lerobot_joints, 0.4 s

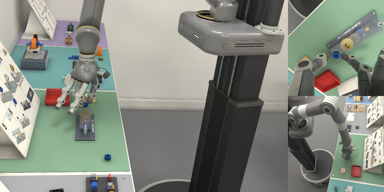R joints 22 57 2 114 -15 10 -51, 479 -152 837, 0 0 -100, 77 64 0, 28, tips 0 -27 176, 30 124 158, 0 24 178, -30 125 157. Torso joints 935. Camera 749 1143 1502, -33 -84 -43, -94 33 10
{"j1.pos": 21.7, "j2.pos": 57.4, "j3.pos": 2.1, "j4.pos": 113.9, "j5.pos": -15.3, "j6.pos": 10.5, "j7.pos": -50.8, "grip.pos": 18, "thumb_x.pos": 0.0, "thumb_y.pos": -26.9, "thumb_z.pos": 175.7, "index_x.pos": 30.3, "index_y.pos": 123.6, "index_z.pos": 158.0, "middle_x.pos": 0.0, "middle_y.pos": 24.3, "middle_z.pos": 177.8, "ring_x.pos": -30.3, "ring_y.pos": 124.5, "ring_z.pos": 156.8, "t1.pos": 935.0}

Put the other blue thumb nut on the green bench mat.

{"j1.pos": 17.5, "j2.pos": 57.5, "j3.pos": -2.5, "j4.pos": 113.6, "j5.pos": 9.6, "j6.pos": 10.8, "j7.pos": -20.6, "grip.pos": 18, "thumb_x.pos": 0.0, "thumb_y.pos": -26.9, "thumb_z.pos": 175.8, "index_x.pos": 30.3, "index_y.pos": 125.2, "index_z.pos": 157.1, "middle_x.pos": 0.0, "middle_y.pos": 24.2, "middle_z.pos": 177.7, "ring_x.pos": -30.3, "ring_y.pos": 124.5, "ring_z.pos": 156.8, "t1.pos": 935.0}
